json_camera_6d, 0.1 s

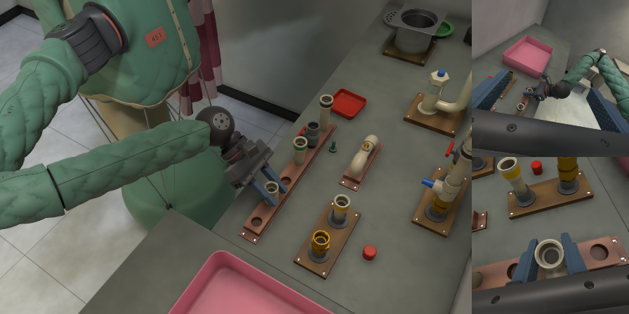R 92 85 910, 66 73 17, -59 65 -48, 31. L 194 -401 783, -41 85 -32, -91 -38 17, 110. Base. Camera 817, -8 -63 -77
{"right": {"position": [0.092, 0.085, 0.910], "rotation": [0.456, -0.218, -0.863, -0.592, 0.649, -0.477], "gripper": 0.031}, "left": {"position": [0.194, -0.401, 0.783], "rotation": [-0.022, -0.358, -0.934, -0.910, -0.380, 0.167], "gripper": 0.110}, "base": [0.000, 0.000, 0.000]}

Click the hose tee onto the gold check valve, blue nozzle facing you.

{"right": {"position": [0.092, 0.080, 0.903], "rotation": [0.455, -0.216, -0.864, -0.592, 0.652, -0.475], "gripper": 0.019}, "left": {"position": [0.194, -0.401, 0.783], "rotation": [-0.022, -0.359, -0.933, -0.910, -0.380, 0.168], "gripper": 0.110}, "base": [0.000, 0.000, 0.000]}
